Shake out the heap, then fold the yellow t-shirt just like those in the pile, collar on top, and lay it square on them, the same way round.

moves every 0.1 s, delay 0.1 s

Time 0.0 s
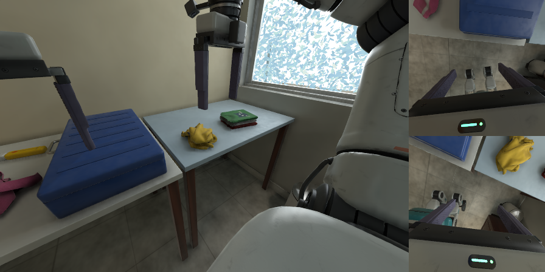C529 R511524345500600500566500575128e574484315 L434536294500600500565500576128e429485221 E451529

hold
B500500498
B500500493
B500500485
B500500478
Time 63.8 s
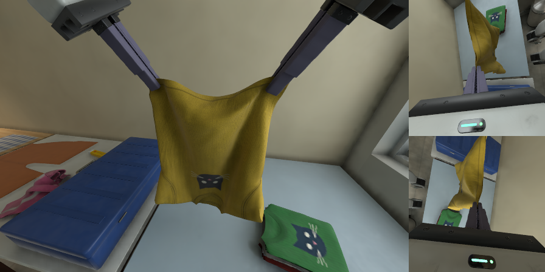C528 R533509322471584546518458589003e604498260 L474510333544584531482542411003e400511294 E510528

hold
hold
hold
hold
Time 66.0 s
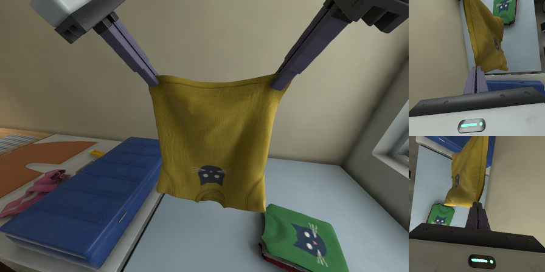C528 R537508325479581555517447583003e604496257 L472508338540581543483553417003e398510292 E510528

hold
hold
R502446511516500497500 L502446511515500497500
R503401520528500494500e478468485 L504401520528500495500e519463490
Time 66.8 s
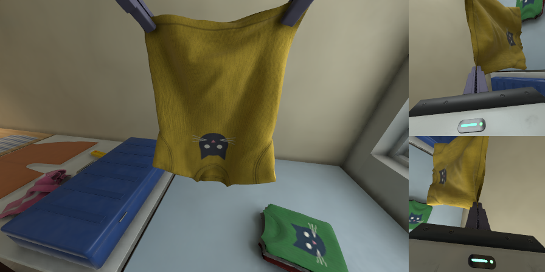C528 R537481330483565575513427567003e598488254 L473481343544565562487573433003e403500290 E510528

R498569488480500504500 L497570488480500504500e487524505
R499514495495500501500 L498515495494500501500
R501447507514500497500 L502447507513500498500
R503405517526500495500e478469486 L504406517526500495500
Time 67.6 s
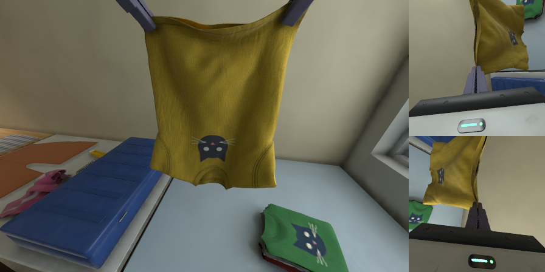C528 R537481330483565574513427567003e598488254 L473481343544565562486573433003e404500290 E510528

R499570488480500503500 L497570487480500504500
R499515495494500500500 L499516495494500501500
R501447507513500497500 L501448507513500498500
R503405517526500495500e478469485 L503405517526500495500e520464490
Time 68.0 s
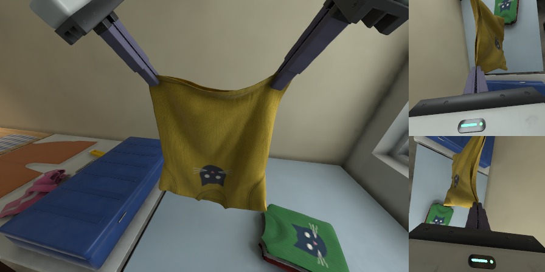C528 R537507325480580557516446582003e604496257 L472507338541579545484555418003e398510292 E510528

R503430511520500496500 L502429512520500496500
R501483502506500499500 L500483503506499499500
R498551494488500503500 L499551494487499502500
R497594486474500505500e522530514 L497594485474500505500e481534510
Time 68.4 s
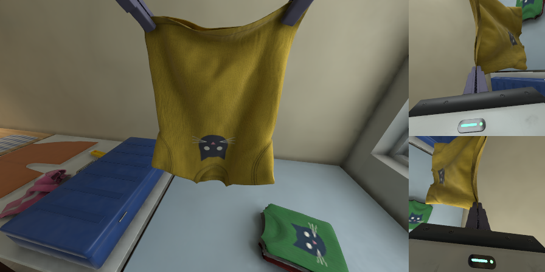C528 R537481330483565574513427567003e598488254 L473481343544565562487573433003e403500290 E510528

R498569488480500504500 L497570488480501504500
R499523493 L498524493
R500501495498500500500
hold
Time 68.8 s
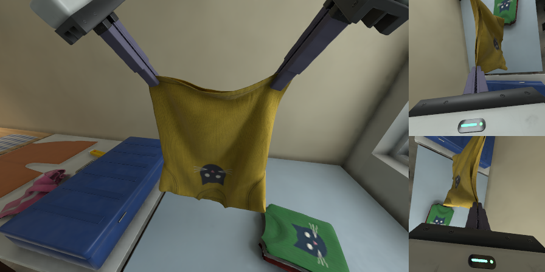C528 R536508325479580556517447583003e604496257 L472508338541580544484553417003e398510292 E510528

hold
hold
L500500500
hold
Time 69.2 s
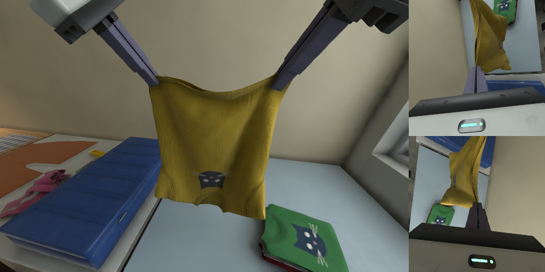C528 R537508325479581555517447583003e604496257 L472508338540580544484553417003e398510292 E510528

hold
hold
hold
R500500500
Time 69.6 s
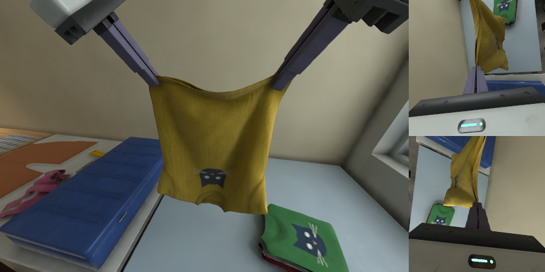C528 R537508325479581555517447583003e604496258 L472508338540580544484553417003e398510292 E510528

hold
hold
hold
hold
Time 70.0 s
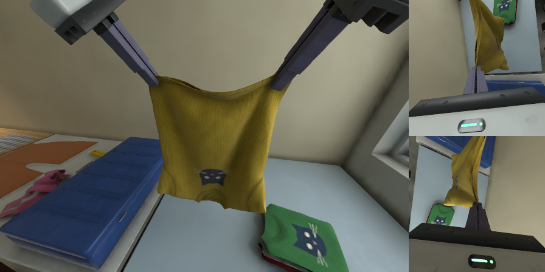C528 R537508325479581555517447583003e604496258 L472508338540580544484553417003e398510292 E510528

hold
hold
hold
hold
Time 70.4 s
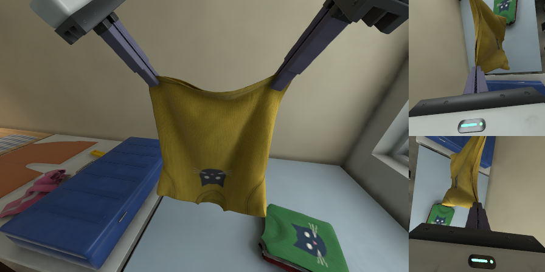C528 R537508325479581555517447583003e604496258 L472508338540580544484553417003e398510292 E510528

hold
hold
hold
hold
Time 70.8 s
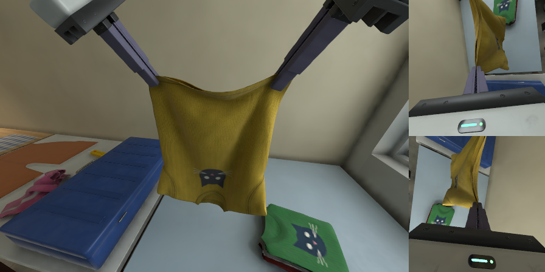C528 R537508325479581555517447583003e604496258 L472508338540580544484553417003e398510292 E510528

hold
hold
hold
hold
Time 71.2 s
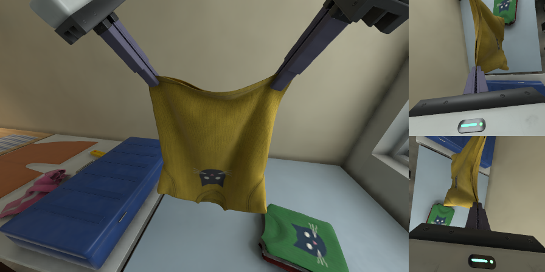C528 R537508325479581555517447583003e604496258 L472508338540580544484553417003e398510292 E510528

hold
hold
hold
hold
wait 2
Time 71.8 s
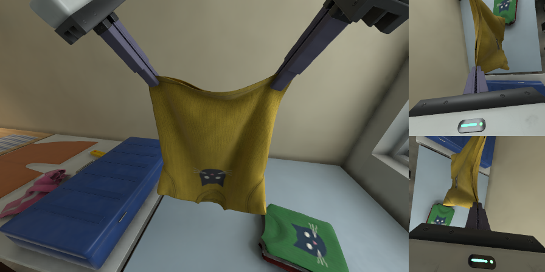C528 R537508325479581555517447583003e604496258 L472508338540580544484553417003e398510292 E510528

hold
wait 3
E499503
E494519
E486546
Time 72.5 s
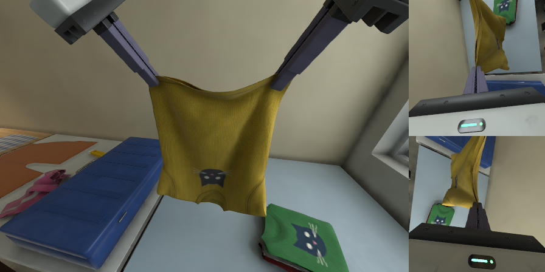C528 R536508325479581555516447583003e604496258 L472508338540580544484553417003e398510292 E510528

E478570
E475579
E479565
hold
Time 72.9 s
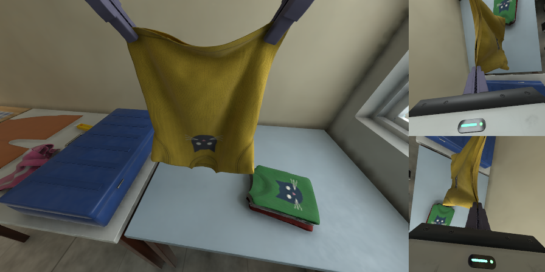C542 R529503330475581554510447584003e602491268 L464503338537580547490553416003e393505287 E506542

hold
hold
hold
hold
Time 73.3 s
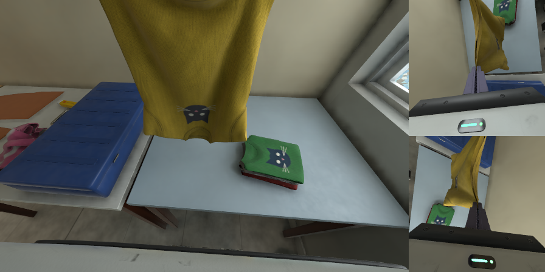C550 R525501333473581552506447585003e600489274 L459501338535580548494553416003e391503284 E503550

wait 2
R501500505501500500500 L501500507
R502500512503501499500 L502500514502500500500
R504500519504502499500 L503500522504501500500
R504499522504502499500 L503500528505501500500
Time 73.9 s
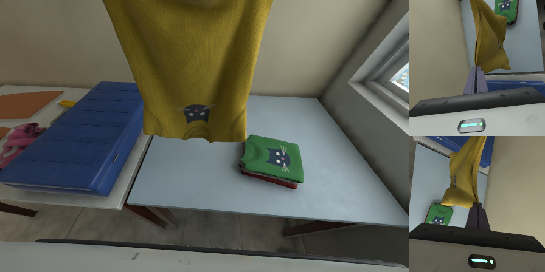C550 R525501335474580554507445583003e600489275 L460501341535580549494554416003e392503285 E503550

R505500524505502499500 L504500530505501499500
R505500525506502499500 L504500530506501499500
R505500524506502499500 L504500530506501500500
R505500524505502499500e499502502 L504500529506501500500
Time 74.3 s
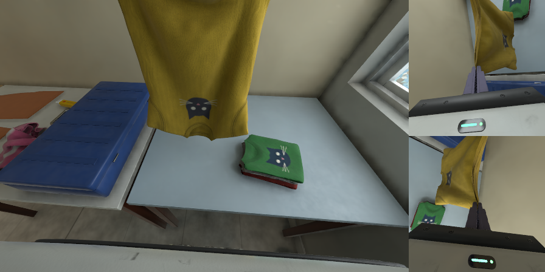C550 R527501346477576561508439579003e599491276 L461501353537576554492561421003e395505288 E503550

R505501524505501499500e499502502 L504500529506501499500
R505500524506501499500e499503503 L504501529506501499500
R505501525506502499500e499504504 L504501528506501500500
R505501525505502500500e498504504 L504501528505501500500
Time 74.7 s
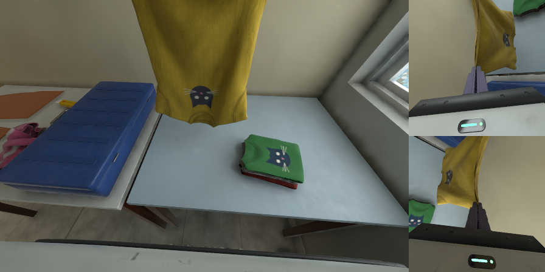C550 R530501356479571567509433574003e598492278 L463501367538571560491567426003e398506291 E503550

R505501524505502500500 L505501528505501499500
R505502524506502499500 L505502528506501499500e506504506
R505502524506502499500 L504502528506501500500e506503505
R505501524506502499500 L504502527506501500500e507503505
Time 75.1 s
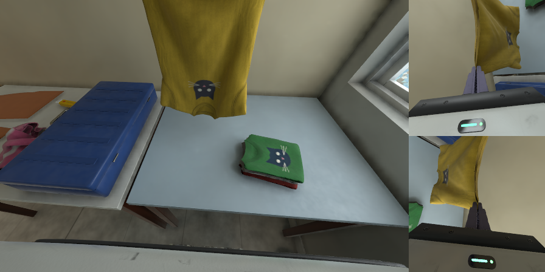C550 R532502367482566573510428568003e597494280 L465502379539566564490572432003e402508294 E503550

R506502525506502499500 L504502527506501499500
R505502525506502499500 L504502527506501499500
R505502524505502499500 L504502526506501500500
R505503524505502499500 L505502526506501500500
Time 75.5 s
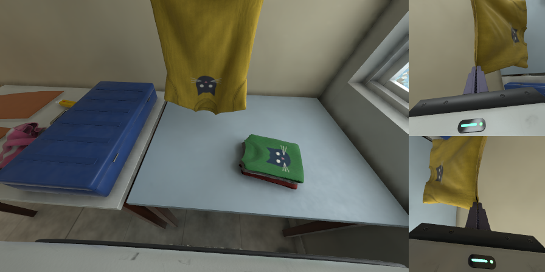C550 R534502379486560579511422562003e595496283 L467503391541560568490578438003e406509297 E503550

R505503524505502499500 L505503526505501499500
R505504524505501499500 L505505526504501499500
R506507525504500499500 L504507526504500500500
R506509525504500500500 L504508525504499500500
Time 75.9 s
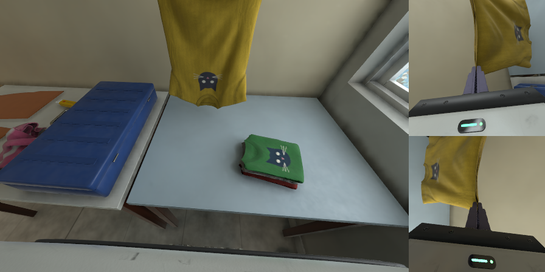C550 R537504389489555583511418556003e593499286 L470505403543555571489582444003e412511301 E503550

R505511524504500500500e496507507 L504510525504499499500
R504512524503500499500e495506505 L505512524503500499500
R505513524503500499500 L504514524503500499500
R505514523503500500500 L504514523503500499500
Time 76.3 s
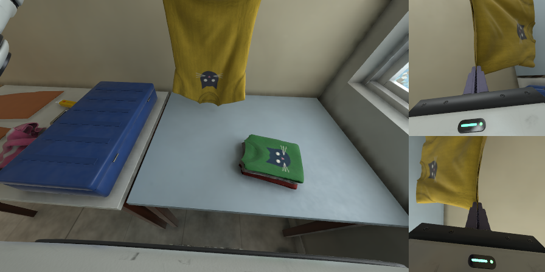C550 R539509400489551585510415552003e591502289 L472509414543551574490584447003e419513304 E503550

R504512519503500500500 L504512519503500500500
R503508514 L503508513
R502504507 L501504507
hold
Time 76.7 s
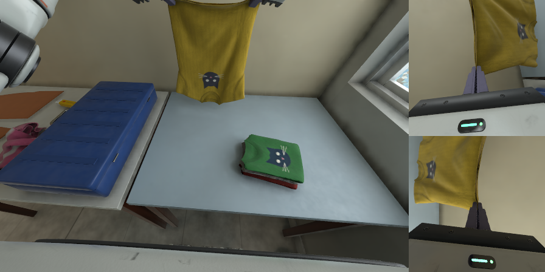C550 R541514409489548587510414549003e588506292 L473515422543549576490586450003e427515306 E503550

L500499500501500500500
hold
hold
hold
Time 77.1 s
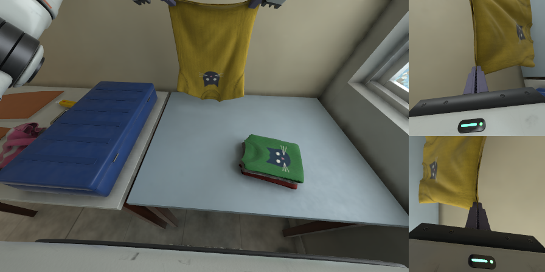C550 R541515409489548587510414549003e588507292 L473515423543548576490587451003e427515306 E503550

hold
R499504496 L499505496
R498511492 L498511492499500500500
R498518487499500500500 L496517487
